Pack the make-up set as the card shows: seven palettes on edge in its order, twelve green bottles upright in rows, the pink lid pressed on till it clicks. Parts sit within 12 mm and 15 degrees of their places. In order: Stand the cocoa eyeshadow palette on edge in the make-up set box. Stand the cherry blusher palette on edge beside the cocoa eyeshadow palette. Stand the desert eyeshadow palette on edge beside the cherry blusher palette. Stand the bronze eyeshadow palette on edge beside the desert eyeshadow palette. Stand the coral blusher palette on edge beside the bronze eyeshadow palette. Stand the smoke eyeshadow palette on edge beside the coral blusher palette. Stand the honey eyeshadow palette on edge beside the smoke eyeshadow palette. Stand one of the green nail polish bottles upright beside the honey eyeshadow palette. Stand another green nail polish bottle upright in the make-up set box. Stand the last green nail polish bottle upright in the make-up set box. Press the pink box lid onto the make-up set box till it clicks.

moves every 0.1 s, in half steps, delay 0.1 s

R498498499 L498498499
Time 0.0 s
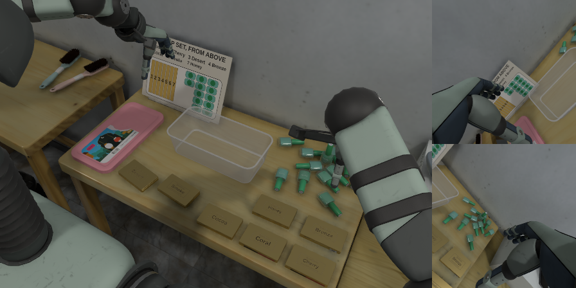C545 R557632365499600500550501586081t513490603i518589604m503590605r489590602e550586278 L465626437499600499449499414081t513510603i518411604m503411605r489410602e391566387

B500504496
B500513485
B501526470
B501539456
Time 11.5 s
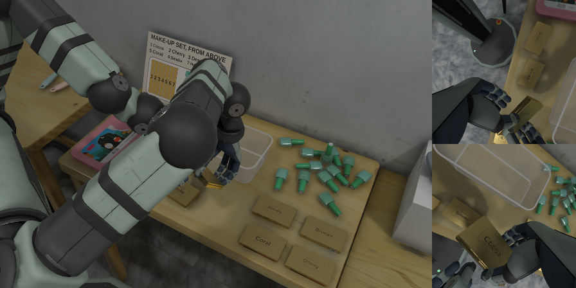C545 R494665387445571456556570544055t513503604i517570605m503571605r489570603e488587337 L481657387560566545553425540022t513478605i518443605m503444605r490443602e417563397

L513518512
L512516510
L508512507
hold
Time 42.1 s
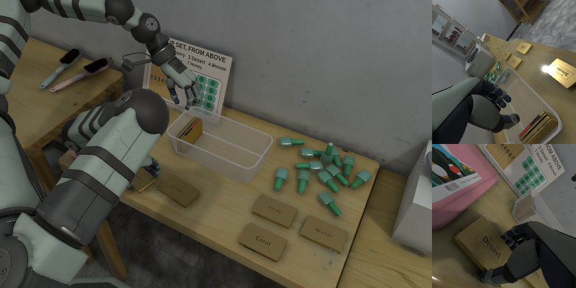C545 R447697412501600502565498576055t513501605i518568605m503569605r489568602e468604368 L477656440500600500414500551022t512478605i518443605m503443605r490443602e389593462

Rt501527498i500488498
hold
hold
R502486499
R502468499
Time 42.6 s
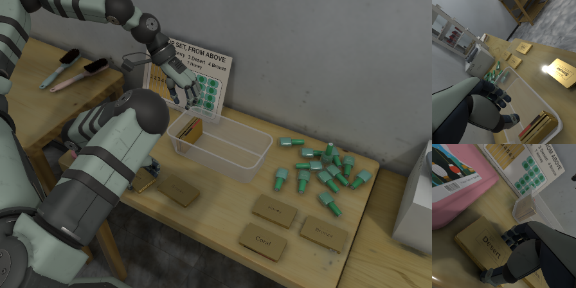C545 R448697412501600501565499576055t513501605i518568605m503568605r489568602e468604368 L477657440500600500414500550022t512478605i518443605m503443605r490443602e389593462

R501446498
R499430496e495436475 L498496493502502499500
R513424485497502503500e510430459 L493494483508514500500
R531428474491504508500 L490492472515526500500
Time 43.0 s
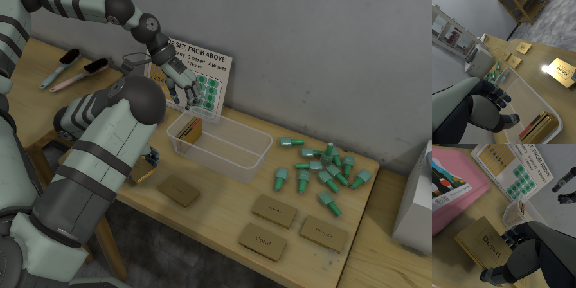C545 R448685411501600502565498576055t513502605i518569605m503569605r489568602e468596364 L477656439500600501415500552022t512478605i518443605m503443605r490443602e389593462

R556448458487506515500 L490494464518530501500
R575468445482506520500 L490494464518530501500
R583480439479506523500 L490492464518532501500
R581482439479506523500 L488492465518532503500
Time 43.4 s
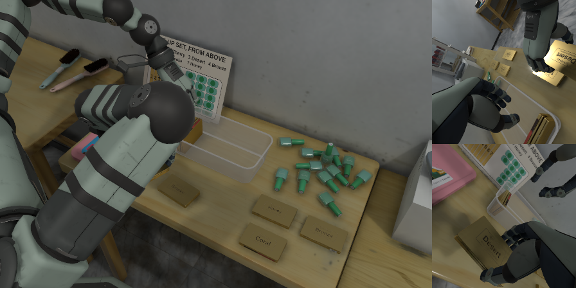C545 R461675402489599491567514572055t513502605i518569605m503569605r489568602e480587348 L475655433501599514428491569022t512478605i518443605m503443605r490443602e392588459

R581484439479508523500e558512411 L485492466518532501500
R583484439479508523500e546514418 L486492464518532501500
R583484439479506521500e534512429 L488492465518532501500
R583482439479506521500t500525498m501494499 L488492465516532501500
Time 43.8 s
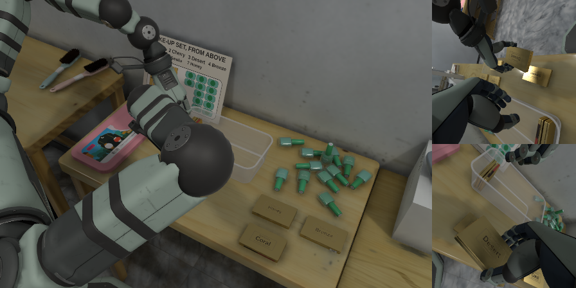C545 R479672389472593476567537565055t513502605i518569605m503569605r489568602e493588329 L472653426505596527448480583022t512478605i518443605m503443605r490443602e395582454

R583484439479508523500 L485492466516530501500e516482480
R581484439479508521500e502496471 L485494466518530503500e520482477
R581484441479506521500e492484491 L487494467518532503500
R574484449479506521500e485480516 L485492466518532501500
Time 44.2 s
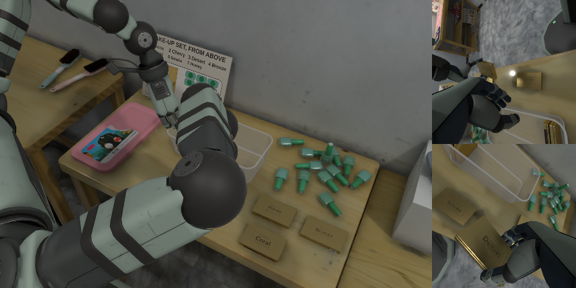C545 R497668375456582464562557554055t513502605i518569605m504569605r489568602e496589318 L470652419511592537469468589022t512478605i518443605m503443605r490443602e398578449

R543486484482506518500e482488547 L485494468518532501500
R504488522488504513500 L486494469516532501500
R473494548492502506500 L487494467516530501500
R457498558 L489494467516530501500
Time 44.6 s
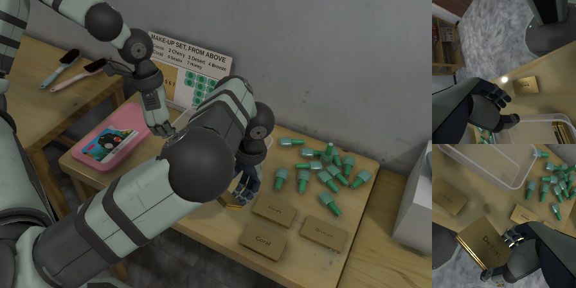C545 R504665374445572457556570545055t513502605i518569605m504569605r489568602e493586325 L467650413521587545491456589022t512478605i518443605m503443605r490443602e400572443

R451498558500500500500 L493498467518532501500
R453498553 L496498463518532501500
R471500533 L501500463518532501500
L505502464516532501500
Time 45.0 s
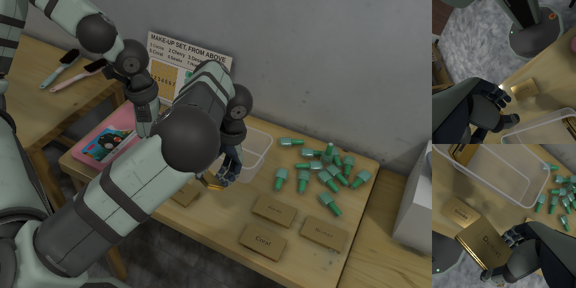C545 R494665386445571456556570544055t513502605i518569605m504569605r489568602e489587336 L467650406531581550512444582022t512478605i518443605m503443605r490443602e404567434

R498500499 L509504463516530501500
L512506462518530501500
L518508460518532501500
L523510459516532501500
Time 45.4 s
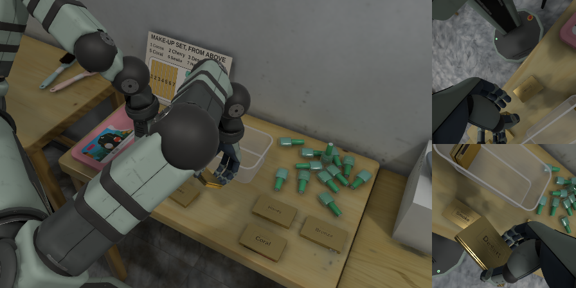C545 R494665387445571457556570544055t513502605i518569605m504569605r489568602e488587337 L470651398543574552531434569022t512478605i518443605m503443605r490443602e409564423

L525512459516532501500e538504444
L525512459518532501500e536506442
L527512460518532501500
L524512463516528501500
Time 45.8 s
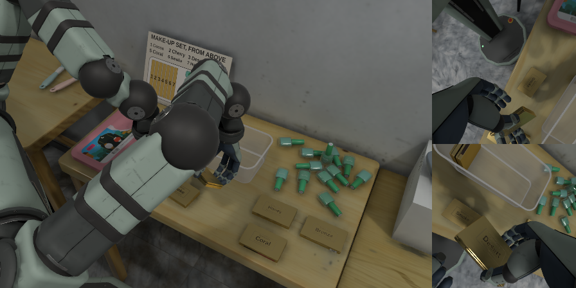C545 R494665387445571457556570544055t513502605i518569605m504569605r489568602e488587337 L476653389554568549547427550022t512478605i518443605m503443605r490443602e417564411

Rt499524498i499488499r501497500 L513506477511518499500
hold
hold
hold
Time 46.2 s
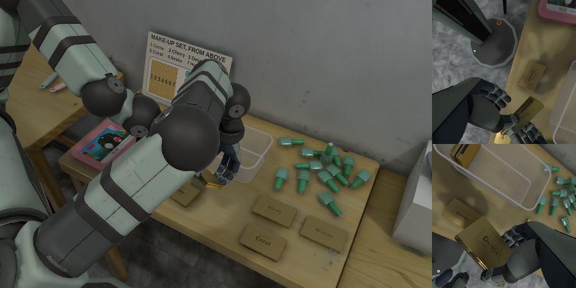C545 R494665387445571457556570544055t513502605i517569605m504569605r490569602e488587337 L479655385560565547552424540022t512478605i518443605m503443605r490443602e420565402

hold
L498500499
L503506505498500501500
L512514514494502500500
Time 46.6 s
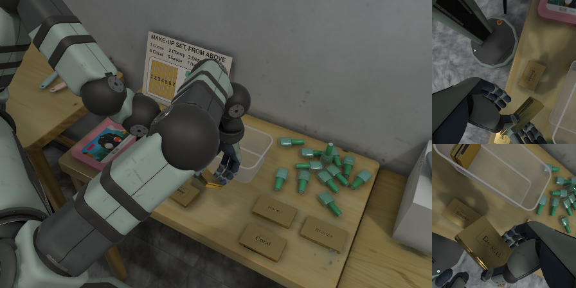C545 R494665387445571457556570544055t512502605i517569605m504569605r490569602e488587337 L479655385560565547552424540022t512478605i518443605m503443605r490443602e420565402

L517520520492504500500
L514520517
L511518512
L512516508
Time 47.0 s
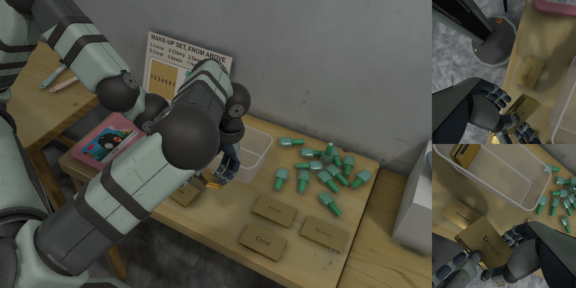C545 R494665387445571457556570544055t512502605i517569605m504569605r490569602e488587337 L483659389560567543553426542022t512478605i518443605m503443605r490443602e422567406

L508512507
hold
hold
hold
